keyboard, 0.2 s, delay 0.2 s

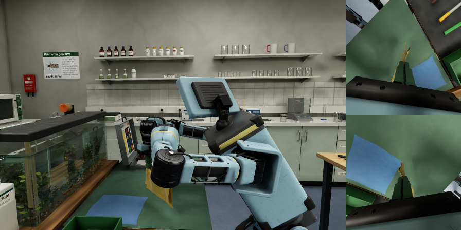R -129 400 1118, -2 100 1, 80 1 60, 2. L -29 399 981, 0 100 1, -80 0 -59, 2. Base. Camera 579, 0 12 99, 100 1 0

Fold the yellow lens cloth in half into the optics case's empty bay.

R> a19 r2 s2 q7 j1 z3 L> a6 r2 w14 q7 z3
